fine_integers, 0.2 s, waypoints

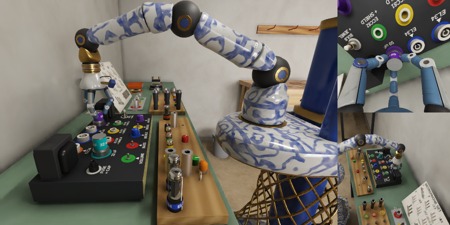R 671 -50 108, -2 0 -100, 87 49 -2, 33, tips 0 -23 146, 22 14 145, -22 12 146. Base. Camera 435 577 318, -5 -95 -32, -100 5 1
67125,-5016,10806,-15737,-27042,201,3323,0,-2302,14571,2224,1350,14546,-2163,1215,14606,0,0,0

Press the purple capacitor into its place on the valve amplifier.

67139,-5006,10795,-15742,-27045,200,3416,0,-2297,14522,2207,1343,14534,-2203,1262,14602,-4,-6,-1
